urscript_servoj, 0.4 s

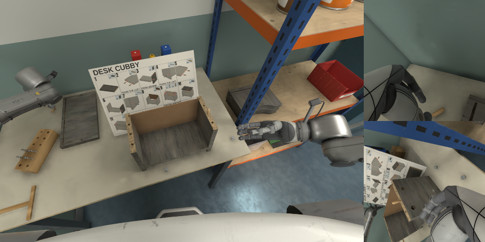R joints 65 92 -127 128 34 33 148, 384 -241 1009, -14 98 13, 56 19 -80, 46, tips 14 20 134, 25 82 135, 6 82 135, -12 83 131. L joints 47 58 -68 67 41 -69 106, 694 597 845, 0 0 -100, -31 -95 0, 9, tips 17 -33 123, 18 -68 124, 7 -47 80, -11 -44 71. Torso joints 794. Base. Head -5 56. Camera 126 -6 1481, 56 -5 -83, -9 -100 0
servoj([1.1310, 1.6142, -2.2206, 2.2414, 0.5901, 0.5748, 2.5769]) # right
rq_move(142) # right
set_thumb([0.014, 0.020, 0.134]) # right
set_index([0.025, 0.082, 0.135]) # right
set_middle([0.006, 0.082, 0.135]) # right
set_ring([-0.012, 0.083, 0.131]) # right
servoj([0.8121, 1.0170, -1.1850, 1.1705, 0.7133, -1.2013, 1.8473]) # left
rq_move(234) # left
set_thumb([0.017, -0.033, 0.123]) # left
set_index([0.018, -0.068, 0.124]) # left
set_middle([0.007, -0.047, 0.080]) # left
set_ring([-0.011, -0.044, 0.071]) # left
set_torso([0.794])
set_base([0.000, 0.000, 0.0000])
set_head([-0.0889, 0.9758])

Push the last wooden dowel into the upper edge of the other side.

set_thumb([0.014, 0.019, 0.134]) # right
servoj([0.7859, 0.9881, -1.1981, 1.1169, 0.6835, -1.1175, 1.8108]) # left
rq_move(233) # left
set_index([0.018, -0.068, 0.123]) # left
set_base([0.000, 0.000, 0.0001])
